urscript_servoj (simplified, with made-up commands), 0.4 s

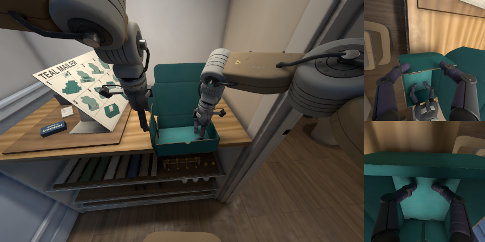R joints 115 -5 -118 57 -66 35 -30, 493 -58 19, 2 15 -99, -99 -12 -4, 30, tips 0 -24 146, 0 23 146. L joints 144 6 -115 97 -69 29 8, 443 126 155, 31 6 -95, 93 18 32, 63, tips 0 41 146, 0 -39 147. Torso joints 355. Base. Head 1 40. Camera 122 2 413, 76 1 -65, 2 -100 0
right: servoj([2.0060, -0.0838, -2.0539, 1.0027, -1.1556, 0.6194, -0.5280])
right: rq_move(194)
right: set_thumb([0.000, -0.024, 0.146])
right: set_index([0.000, 0.023, 0.146])
left: servoj([2.5200, 0.1102, -2.0110, 1.6862, -1.2023, 0.5032, 0.1467])
left: rq_move(127)
left: set_thumb([0.000, 0.041, 0.146])
left: set_index([0.000, -0.039, 0.147])
set_torso([0.355])
set_base([0.000, 0.000, 0.0000])
set_head([0.0155, 0.7024])

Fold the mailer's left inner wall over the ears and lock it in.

right: servoj([1.9859, -0.0677, -2.0393, 1.0412, -1.1415, 0.5716, -0.5107])
right: rq_move(141)
right: set_index([0.000, 0.050, 0.150])
left: servoj([2.4486, 0.0932, -1.9970, 1.5363, -1.2081, 0.7324, 0.0220])
left: rq_move(128)
left: set_index([0.000, -0.038, 0.147])
set_base([0.000, 0.000, -0.0004])
set_head([0.0135, 0.7034])
